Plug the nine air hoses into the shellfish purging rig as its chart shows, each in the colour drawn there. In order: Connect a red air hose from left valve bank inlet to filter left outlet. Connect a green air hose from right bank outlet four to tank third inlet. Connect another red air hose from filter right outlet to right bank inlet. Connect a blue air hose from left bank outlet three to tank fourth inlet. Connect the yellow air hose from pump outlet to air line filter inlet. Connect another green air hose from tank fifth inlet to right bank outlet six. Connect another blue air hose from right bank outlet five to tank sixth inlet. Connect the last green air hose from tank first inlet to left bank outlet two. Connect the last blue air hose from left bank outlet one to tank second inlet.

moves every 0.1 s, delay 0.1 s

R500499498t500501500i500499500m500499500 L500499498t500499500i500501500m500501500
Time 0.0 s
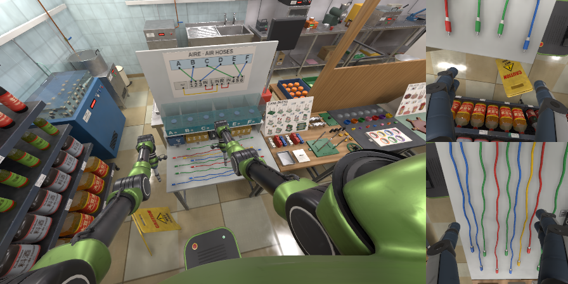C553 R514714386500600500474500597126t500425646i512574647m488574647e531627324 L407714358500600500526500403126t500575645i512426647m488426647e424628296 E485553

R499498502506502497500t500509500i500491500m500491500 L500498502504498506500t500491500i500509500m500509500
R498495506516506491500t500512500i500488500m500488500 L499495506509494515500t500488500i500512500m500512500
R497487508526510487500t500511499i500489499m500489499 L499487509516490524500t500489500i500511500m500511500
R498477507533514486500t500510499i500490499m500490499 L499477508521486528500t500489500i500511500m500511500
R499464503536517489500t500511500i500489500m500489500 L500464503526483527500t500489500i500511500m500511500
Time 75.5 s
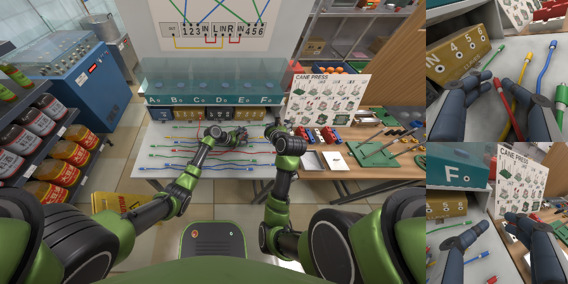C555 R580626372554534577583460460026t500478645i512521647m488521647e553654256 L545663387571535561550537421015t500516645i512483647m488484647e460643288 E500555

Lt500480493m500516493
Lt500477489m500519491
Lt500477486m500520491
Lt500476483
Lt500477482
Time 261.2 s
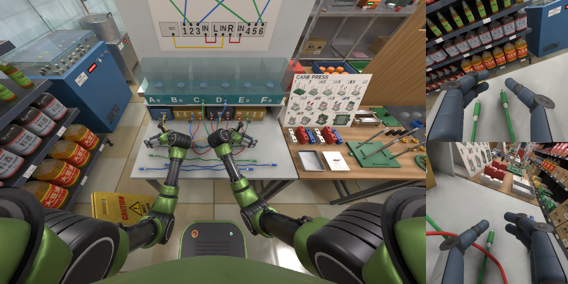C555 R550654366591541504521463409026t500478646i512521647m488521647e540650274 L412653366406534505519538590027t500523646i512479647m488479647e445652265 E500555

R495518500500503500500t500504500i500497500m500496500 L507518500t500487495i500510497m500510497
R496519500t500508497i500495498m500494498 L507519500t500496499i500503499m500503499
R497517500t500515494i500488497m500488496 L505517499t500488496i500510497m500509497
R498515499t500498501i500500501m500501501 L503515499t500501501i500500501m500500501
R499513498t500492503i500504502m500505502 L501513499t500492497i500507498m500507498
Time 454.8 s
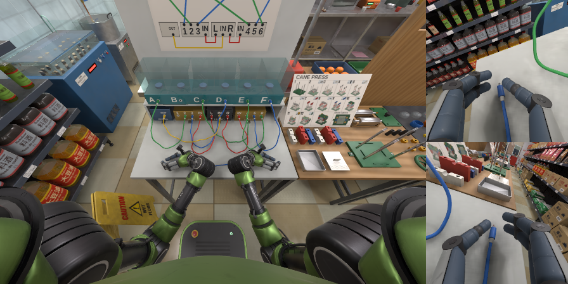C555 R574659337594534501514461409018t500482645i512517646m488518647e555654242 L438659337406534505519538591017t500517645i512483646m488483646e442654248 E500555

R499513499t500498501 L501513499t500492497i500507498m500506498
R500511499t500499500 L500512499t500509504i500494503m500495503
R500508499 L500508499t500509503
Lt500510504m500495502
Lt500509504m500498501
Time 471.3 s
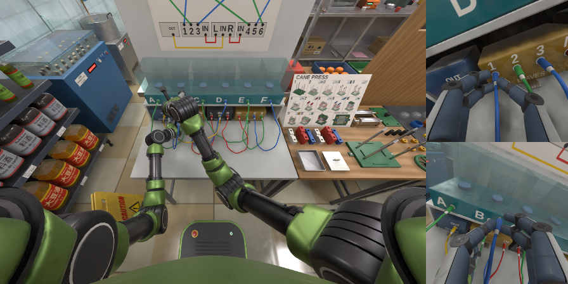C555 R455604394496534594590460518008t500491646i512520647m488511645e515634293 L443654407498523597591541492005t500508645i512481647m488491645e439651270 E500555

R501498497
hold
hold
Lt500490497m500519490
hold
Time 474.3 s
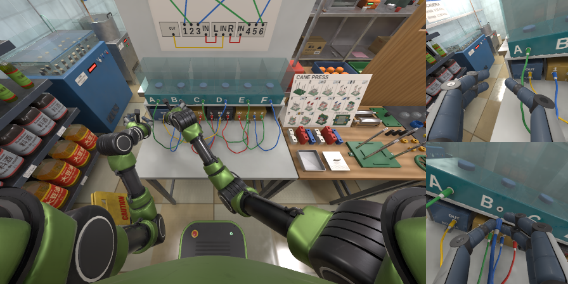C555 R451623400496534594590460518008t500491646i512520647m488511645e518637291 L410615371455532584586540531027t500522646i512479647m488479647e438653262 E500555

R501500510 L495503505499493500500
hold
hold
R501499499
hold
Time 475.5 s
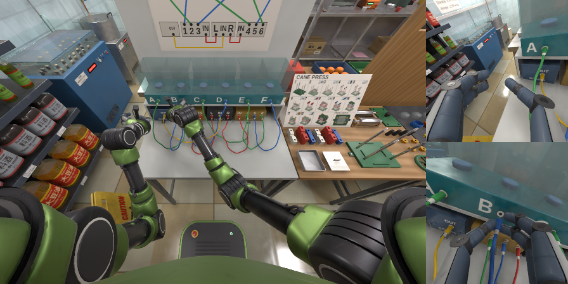C555 R451624405494534594591463519008t500491646i512520647m488511645e518635294 L406616373446534577583540540027t500522646i512479647m488479647e437652265 E500555

R503499504499499508500
R502498504500499510500
R503499505500499510500
R501499504500500498500
R500500503500500481500
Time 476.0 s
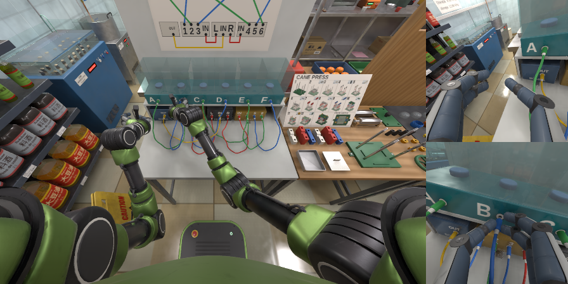C555 R452624408488534593595476521008t500491646i512520647m488511645e521636294 L406616373446534577583540540027t500522646i512479647m488479647e437652265 E500555

R497500502500500468500
R498500503500500467500
R500499503500500486500
R504499503500500510500
R506499503500500529500
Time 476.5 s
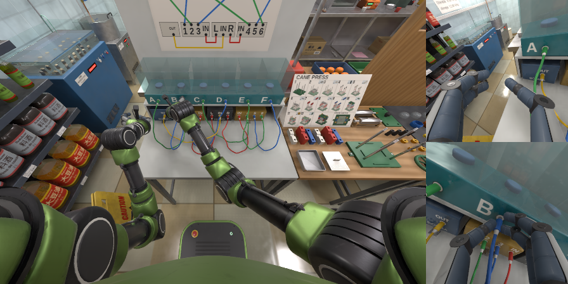C555 R451624409498536593583448521008t500491646i512520647m488511645e515630298 L406616373446534577583540540027t500522646i512479647m488479647e438652266 E500555

R507499503500500533500
R504499503500501514500
R501500503500501490500
R498500503501500472500
R498500503500500469500
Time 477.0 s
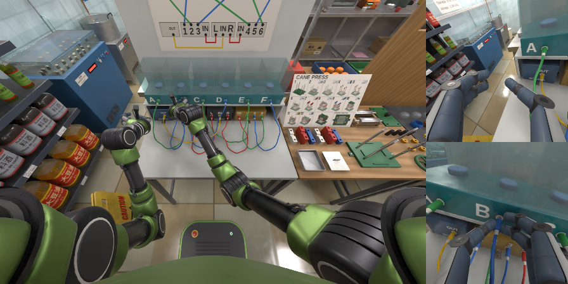C555 R451624409490535593593470521008t500491646i512520647m488511645e519634296 L406616373446534577582540540027t500522646i512479647m488479647e437652266 E500555

R501499503500500487500
R503498502500501507500
R504499501500500515500
R504499499
hold
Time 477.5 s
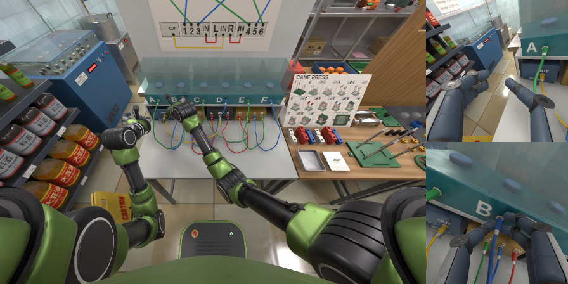C555 R451624409495536593588458521008t500490646i512520647m488511645e517632297 L406616373446534577583540540027t500522646i512479647m488479647e438652266 E500555

hold
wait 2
R501499499t500511496m500485493
Rt500504499m500495498
R501499498t500499500i500501500m500501500
R501499498501501500500t500498500i500503500m500502500
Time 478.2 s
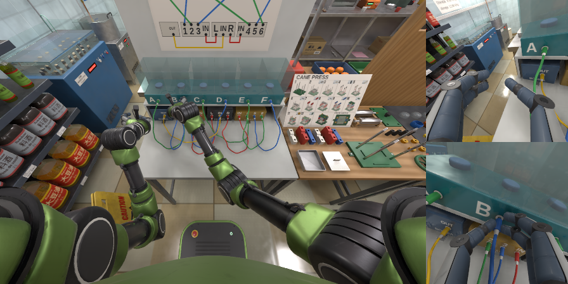C555 R452624409493536593589461522009t500490647i512520647m488511645e518633297 L406616373446534577583540540027t500522646i512479647m488479647e437652265 E500555

R501500497503502500500t500497499i500504500m500503500
R501502496507503500500i500502500
R501504494512504501500t500498500i500499500
R501505492515505501500t500495500i500496500
R501505492515504501500t500495500i500494500m500500501
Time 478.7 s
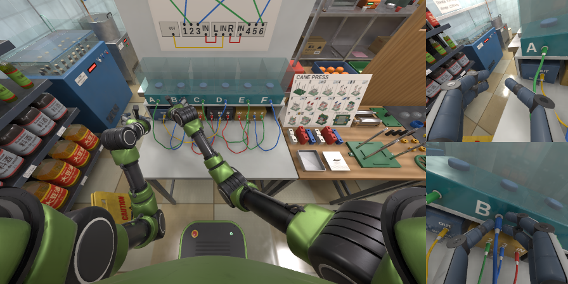C555 R452625408496529595590459516015t500487646i512522647m488515645e518635294 L406616373446534577583540540027t500522646i512479647m488479647e437652265 E500555

R501503492512503500500
R501501495508502500500m500501501
hold
hold
Rt500501500
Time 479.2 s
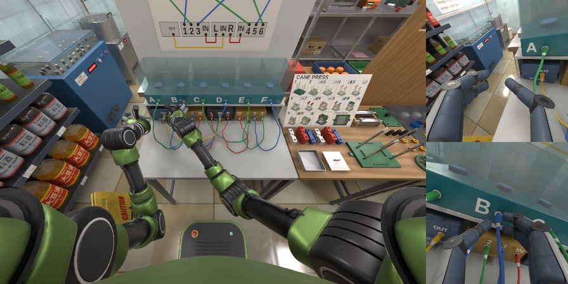C555 R452626406500514599591458506018t500482646i512517647m488516646e520639288 L406616373446534577583540540027t500522646i512479647m488479647e437652265 E500555

hold
hold
R502498499
R503497499
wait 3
Rt500511498i500503500m500490499
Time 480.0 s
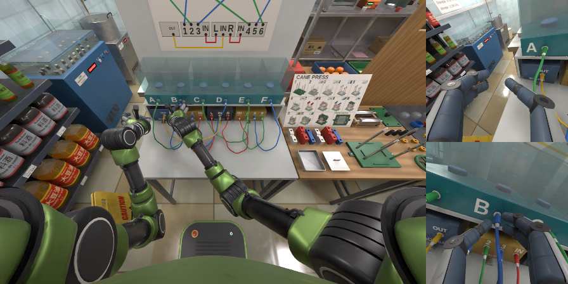C555 R452626406500514599591458506017t500483646i512517647m488516646e520639288 L406616373446534577583540540027t500522646i512479647m488479647e437652265 E500555

Rt500513498m500485496
Rt500510498m500487495
Rt500510497m500487494
Rt500512496m500482491
Rm500483491
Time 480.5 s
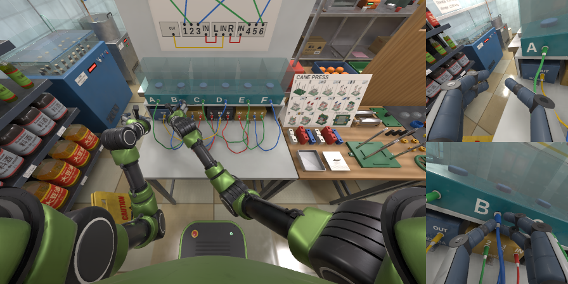C555 R452626406500514599591458506006t500491645i512519647m488509645e520639288 L406616373446534577583540540027t500522646i512479647m488479647e437652265 E500555

hold
hold
hold
R499496501494505500500
R498494502489509501500
R498493503489509506500
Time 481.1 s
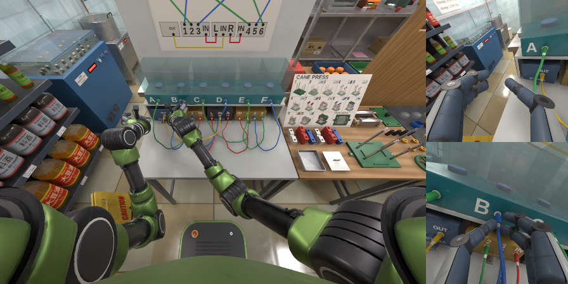C555 R452625406502517599591458505006t500492646i512519647m488509645e519638288 L406616373446534577583540540027t500522646i512479647m488479647e437652265 E500555

R500496506493506510500
R502499509498503504500
R503500514500501496500
R503502521500500492500
R504503528
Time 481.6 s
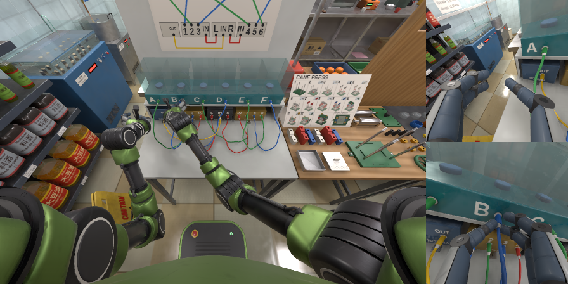C555 R451625408508525596592462502006t500492645i512519647m488510645e515635293 L406615373446534577582540540027t500522646i512479647m488479647e437652267 E500555

R504503526
R505500522
R505499513
R504498503m500483494
R503497497
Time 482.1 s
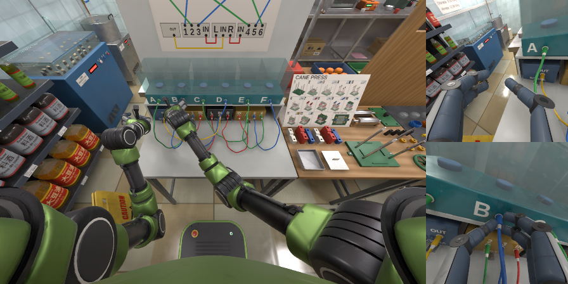C555 R451625410509526596591459503006t500492645i512519647m488511644e514633296 L406615374446534577583540540027t500522646i512479647m488479647e437652267 E500555

R503497493
R503497494
R503497495
Rm500485493
hold
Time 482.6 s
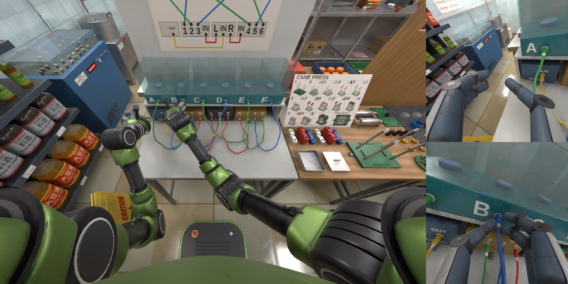C555 R451625407509525596591459503006t500491646i512519647m488509645e515634292 L406616373446534577583540540027t500522646i512479647m488479647e438652265 E500555

Rt500511495
Rm500485494
hold
Rt500494499i500496500m500507501 Lt500504500i500496500m500496500
R501498501t500481499i500504500m500518501 Lt500512500i500488500m500488500
R501498503t500469499i500513500m500530500 L501498499m500489500
